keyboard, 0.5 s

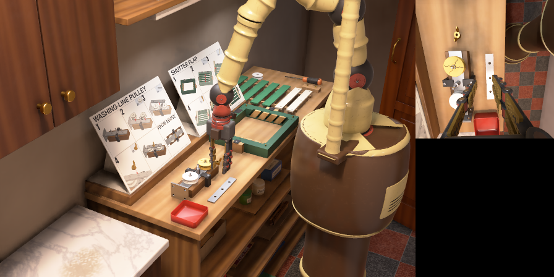R 53 1049 1695, 0 100 0, 87 0 -49, 39. Base. Camera 1148, 0 49 87, 100 -1 0

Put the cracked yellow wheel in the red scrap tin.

> a47 f7 w72 z33
